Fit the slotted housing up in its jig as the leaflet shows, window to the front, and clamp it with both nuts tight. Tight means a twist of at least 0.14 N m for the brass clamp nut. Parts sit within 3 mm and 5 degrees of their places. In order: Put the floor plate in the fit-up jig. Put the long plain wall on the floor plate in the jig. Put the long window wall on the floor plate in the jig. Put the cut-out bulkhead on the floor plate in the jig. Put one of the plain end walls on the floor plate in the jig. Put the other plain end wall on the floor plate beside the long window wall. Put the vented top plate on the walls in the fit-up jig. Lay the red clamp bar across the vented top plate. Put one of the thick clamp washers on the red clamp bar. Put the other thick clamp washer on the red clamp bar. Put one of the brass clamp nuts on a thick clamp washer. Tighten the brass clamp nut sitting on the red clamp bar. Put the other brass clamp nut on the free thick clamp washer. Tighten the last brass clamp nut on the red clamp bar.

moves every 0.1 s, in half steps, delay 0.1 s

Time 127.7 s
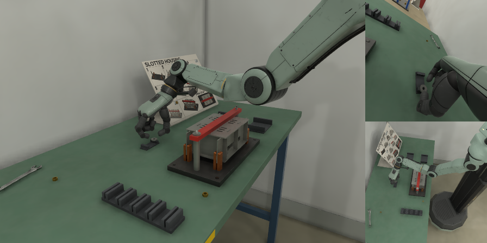C519 R471591470495600498413495450018t522530629i523582631m508552590r487548580e554534426

R500516500
hold
R500502500
hold
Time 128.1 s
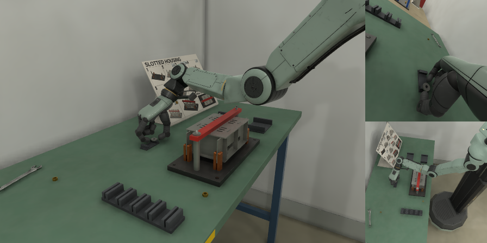C519 R471594470495600498413495450018t522530629i523582631m508552590r487548580e554534426

hold
Rt500503500i500496500
Rt500505500i500495500
Ri501495500
Ri501495500
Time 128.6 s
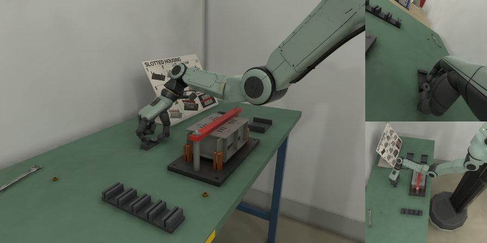C519 R471594470495600498413495450013t522534629i523578631m508552590r487548580e554534426

Ri501495500
Rt500502500i500495500
Rt500503500i499500500
Rt500500499i500499499m500500499r500500499
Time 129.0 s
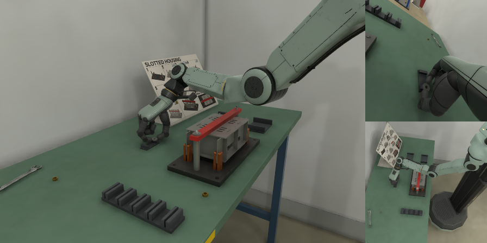C519 R471594470495600498413495450008t522536629i524574631m508552590r487548580e554534426

Rt500501498i501497498m500500496r500500497
Rt500501499r500500496
Rt500503499i500496499m500500496r500500496
Rm500500496r500500497
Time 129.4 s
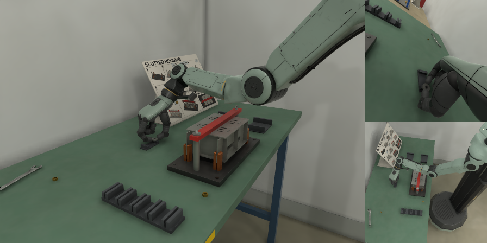C519 R471594470495600498413495450008t522536628i524573630m508553586r487548576e554534426

Rt500503499m500500496r500500497
Rm500500496r500500497
Ri501496499m500500496r500501497
R500500500
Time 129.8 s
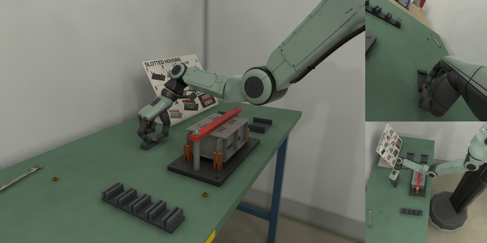C519 R471594470495600498413495450007t522537628i524573630m508553580r487549572e554534426

R500498500
R506486500500504500500m500501499r500501498
R514468500500510500500
R525456500500520500500
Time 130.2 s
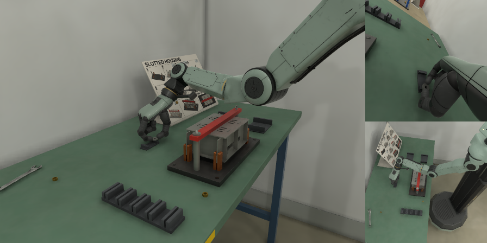C519 R473590470495600498412495453007t522537628i524572631m508553578r487550569e556536425

R538454501500530500500
R547456501497534500500
R554456500497540500500
R559454503500546500500
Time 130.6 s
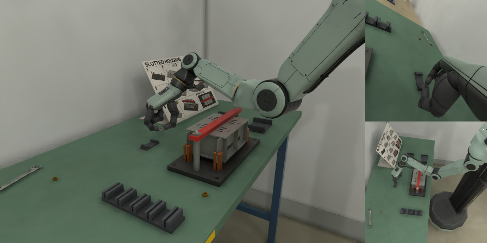C519 R481581471494600499404494473007t522537628i524572631m508554578r487550569e566545417

R565454503500548500500
R569454501499552499500
R572454501499554499500
R574458503499554499500
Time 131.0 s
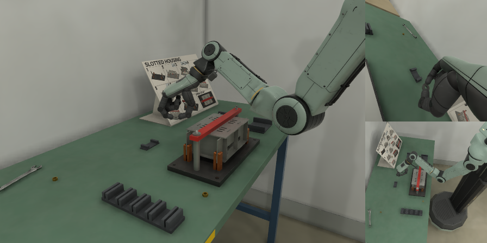C519 R496571471494600501401494512007t522537628i524572631m508554578r487550569e576552407

R575462504499554499500
R576466503499552499500
R579472503500552497500
R579476503500554497500
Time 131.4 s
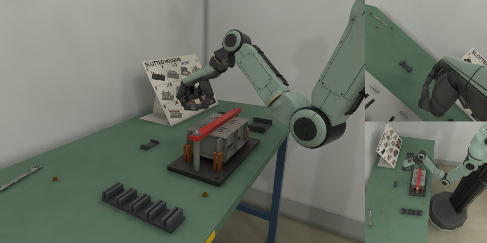C519 R515562472495600503416494554007t522537628i524572631m508554578r487550569e583556399

R581480504499554499500
R583486504499554499500
R586492504500554497500
R586496504500554497500
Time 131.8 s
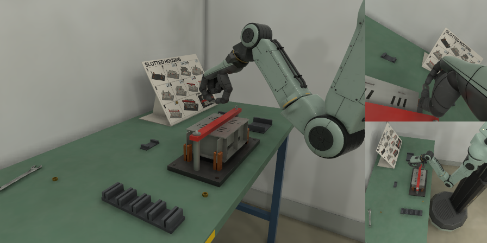C519 R533559473496600504445494583007t522537628i524572631m508554578r487550569e589558391

R576502503500548497500
R559512503500538497500
R537514503500524497500
R514508503
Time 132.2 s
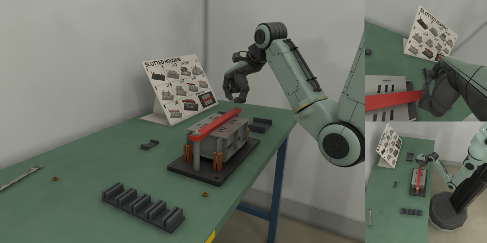C519 R546560473498600505470495595007t522537628i524572631m508554578r487550569e593559385

hold
hold
R500500500
R500504500
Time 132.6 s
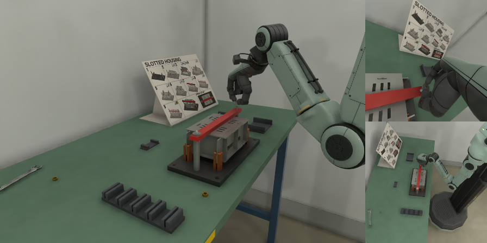C519 R547561473498600505471495596007t522537628i524572631m508554578r487550569e593559385

R500510500
R500516500
R500518500
R500518500
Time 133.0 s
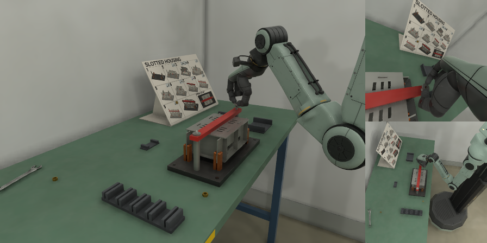C519 R547563474499600505471495596007t522537628i524572631m508554578r487550569e594560383

R500516500
R500512500
hold
hold
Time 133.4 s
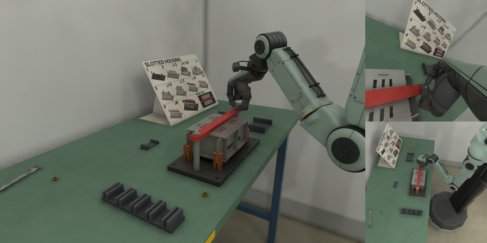C519 R547566473499600505471495596007t522537628i524572631m508554578r487550569e595560382

hold
Rt500501500i500498499
Rt500501500i500499500
Rt500499500i500501500
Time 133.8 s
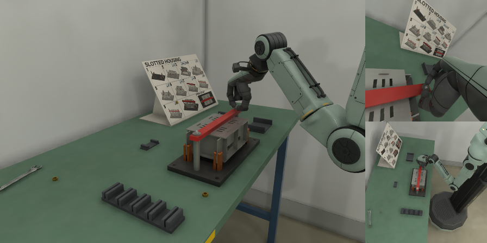C519 R547566473498600505471495596007t522537628i524572631m508554578r487550569e595560382

hold
Rt500498500i500502500
Rt500498500i500502500
Rt500495500i499507500m500499503r500499503
Rt500495500i499507499m500499507r500499506
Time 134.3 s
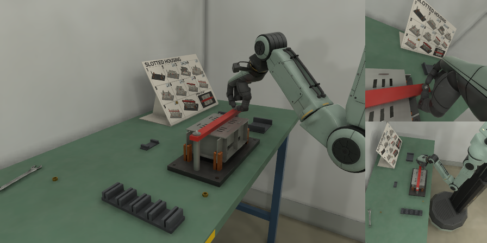C519 R547566473499600505471495596012t522533628i524576631m508553579r487550570e595560382

Rt500497500m500499508r500499507
Ri499502500m500500507r500499506
R500492500t500501500r500499504
R500478500m500500503r500500503
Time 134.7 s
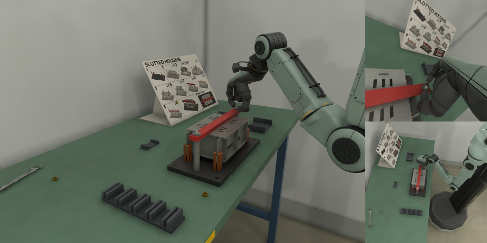C519 R547566473499600505471495596017t522531628i523581630m508552588r487548578e595560382

R500468500
R500466500r500500501
R500474500
hold
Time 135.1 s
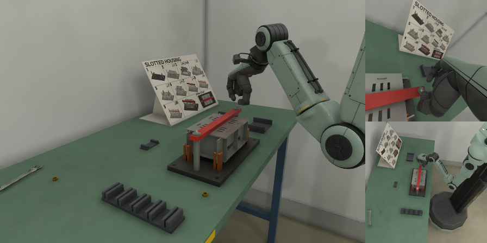C519 R547559474498600505471495596016t522531628i523581631m508552589r487548580e592559386

hold
R500500500
hold
R489500494t500503500i500496500
R469504486500496500500t500505500i501495500
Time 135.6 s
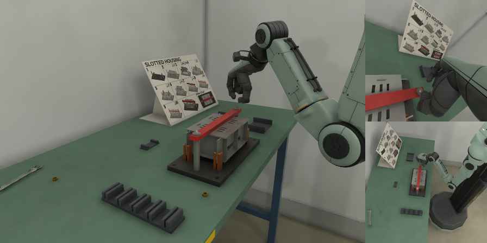C519 R546559473499600505471495596016t522531628i523581631m508552589r487548580e592559387

R443506475500492500500i501495500
R421510463500488500500
R407512458500486500500
R401512455500486500500
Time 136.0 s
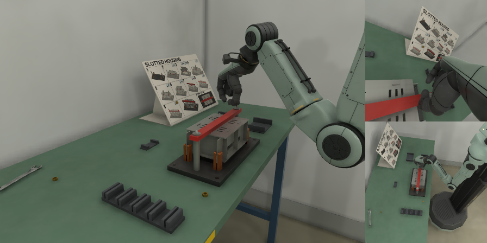C519 R532560467499600505464495593009t522536628i524576631m508552589r487548580e589559386

R400512453499486501500t500499500i500498499m500500499r500500499
R402514453499484501500t500498500i499500500m500501500r499500500
R402516453499484501500t500501500r500500501
R401516455499486501500t500501500i500499500r500500499
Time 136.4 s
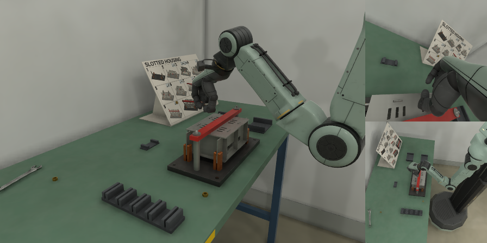C519 R511563457499600505454495589010t522535628i524575630m508553589r486548580e583558387

R401516455499486501500t500500501i500499500m500500501r501500500
R401516455499484501500t500501500
R401518455499484501500i500501500r500500501
R402520456499484501500
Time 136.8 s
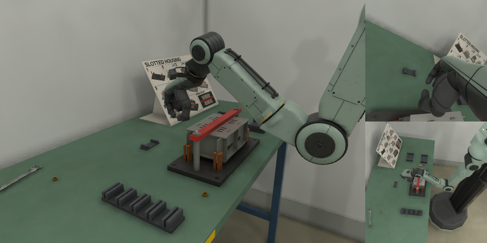C519 R489567447499600504445496583008t522536629i524575631m508553590r487548580e573556388

R402520456499484501500
R401520455499486501500
R401520455499486501500
R402520456499484501500
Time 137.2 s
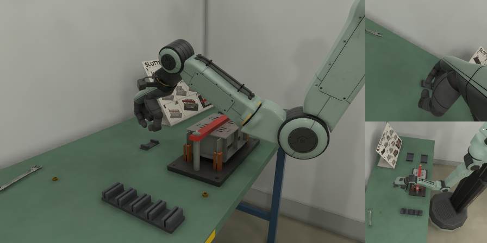C519 R467572437500600503436497577008t522537628i524576631m508553590r487548580e561552388

R402518456497484503500
R402518456499486504500
R401518458500486503500
R400520456499486501500
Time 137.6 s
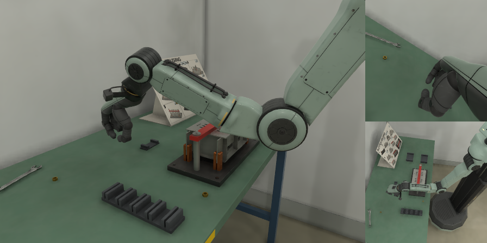C519 R445576427499600502427498569008t522537628i524576631m508553590r487548580e548546387

R401520455499486501500
R402520456500484503500
R408520459500486503500
R419522465499488504500
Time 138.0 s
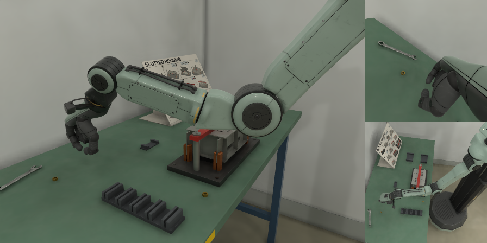C519 R424581417500600502420499560008t522537628i524576631m508553590r487548580e533535386

R429526472499490504500
R449534480499492501500
R470536490
R489526497500498503500
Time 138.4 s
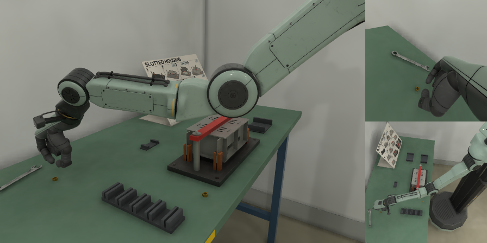C519 R410589410500600501416499554008t522537628i524576631m508553590r487548580e523526385

hold
hold
hold
hold
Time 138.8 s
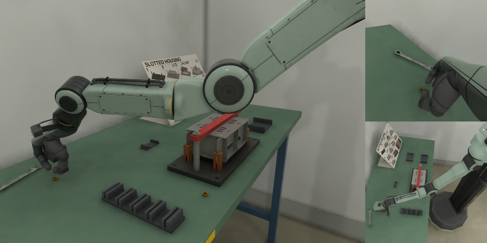C519 R409589410499600501416498554008t522537628i524576631m508553590r487548580e523526385

hold
R497500503
hold
hold
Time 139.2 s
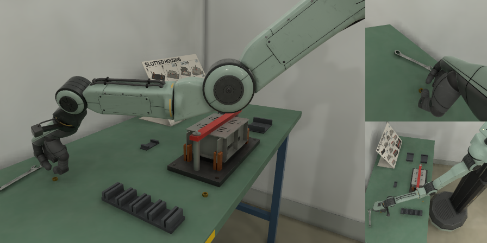C519 R409590411498600501416498554008t522537628i524576631m508553590r487548580e523526386

hold
R500512500
R501524499500502500500
R501526499
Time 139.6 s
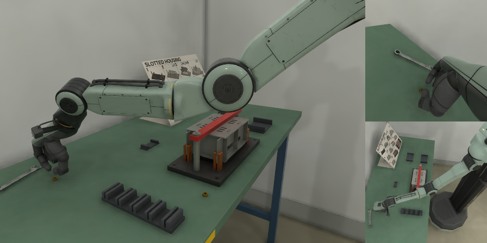C519 R409592411499600501416498555008t522537628i524576631m508553590r487548580e522525386

R499522499
R500518500
R500514500
R500508500
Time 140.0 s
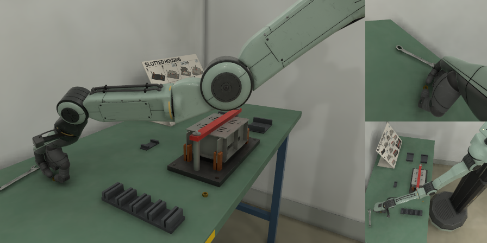C519 R409597410499600501416498555008t522537628i524576631m508553590r487548580e522524386

hold
hold
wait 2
R501500499
hold
